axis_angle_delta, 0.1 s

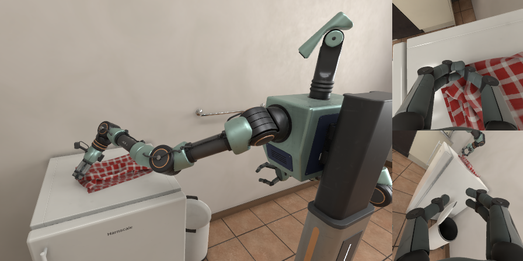R 277 -32 845, 32 94 -12, 70 -15 70, 30, tips 0 -24 145, 12 23 147, -12 23 146. L 497 779 907, -2 62 -79, 96 -20 -18, 0, tips 0 4 142, 12 4 134, -12 -1 136. Camera -395 687 1419, 83 -43 -35, -44 -90 4

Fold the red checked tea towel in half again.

right position: 0.0 0.0 0.0; gripper: 3.0; thumb: 0.0 0.0 0.0; index: 0.0 0.1 -0.1; middle: 0.0 0.0 0.0
left position: -0.1 0.3 1.1; rotation: -0.38 0.20 0.90 0.1; gripper: 0.0; thumb: 0.0 -2.2 -1.7; index: 0.0 0.4 -0.1; middle: 0.0 0.9 -0.3
